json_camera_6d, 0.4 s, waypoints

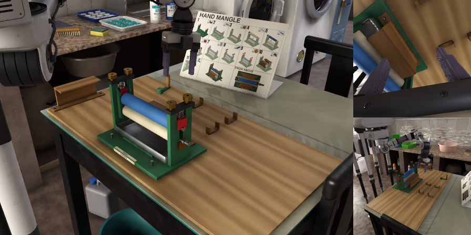R 7 -144 1076, -7 93 37, 89 -11 44, 78. Base. Camera 609, 0 -87 -49
{"arm": {"position": [0.007, -0.144, 1.076], "rotation": [-0.444, -0.363, 0.819, 0.894, -0.108, 0.436], "gripper": 0.078}, "base": [0.000, 0.000, 0.000]}

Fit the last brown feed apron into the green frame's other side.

{"arm": {"position": [0.009, -0.226, 1.149], "rotation": [0.224, -0.353, 0.908, 0.973, 0.025, -0.230], "gripper": 0.078}, "base": [0.000, 0.000, 0.000]}
